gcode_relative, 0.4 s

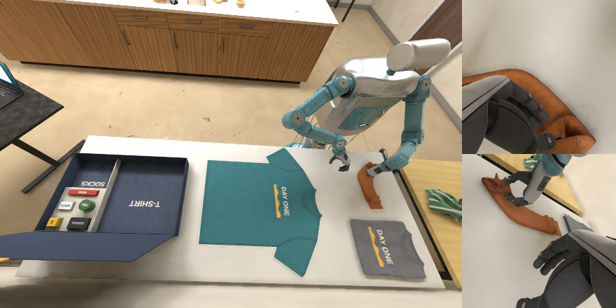R 356 -160 98, 0 0 -100, 68 73 0, 49, tips 15 15 124, 21 79 125, 4 78 125. L 381 125 40, -35 62 -70, -34 61 71, 18, tips 15 -30 124, 21 -64 125, 4 -63 125. Base. Camera 755 -926 1049, -48 11 -87, 11 99 6

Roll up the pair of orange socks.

T2 G91 G1 X0.3 Y-0.7 Z9.3 A-3.1 B-1.7 C0.0 S34.0
T2 M100 (thumb) 0.0 10.1 0.0
T2 M100 (index) 0.0 -10.1 0.0
T2 M100 (middle) 0.0 -10.4 0.1
